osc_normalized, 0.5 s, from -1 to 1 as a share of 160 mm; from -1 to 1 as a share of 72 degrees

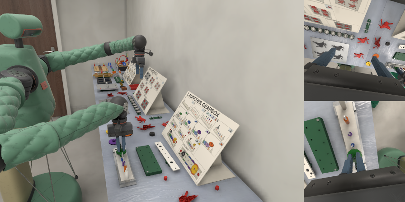R 540 -487 63, 0 -18 -98, -100 -3 0, 12. L 729 -24 300, 0 0 -100, 0 -100 0, 110. Base. Camera 452 -1259 613, 27 89 -37, 96 -28 3

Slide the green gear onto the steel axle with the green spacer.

[-0.001, -0.002, -0.097, 0.000, 0.000, 0.000, 0.99, 0.000, 0.000, 0.000, 0.000, 0.000, 0.000, -1.00, 0.000, 0.000, 0.000]
